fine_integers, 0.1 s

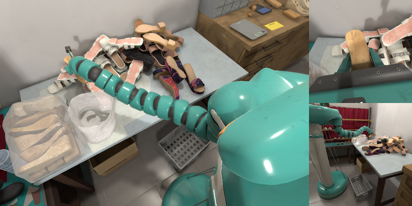R 922 -459 939, 63 -48 -61, -52 -85 12, 51. Camera 273 133 1617, 16 -55 -82, -97 -26 -2
92225,-45883,93928,24667,-6178,11564,5093

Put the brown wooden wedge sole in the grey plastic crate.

91282,-47245,94785,24881,-6325,11455,4129
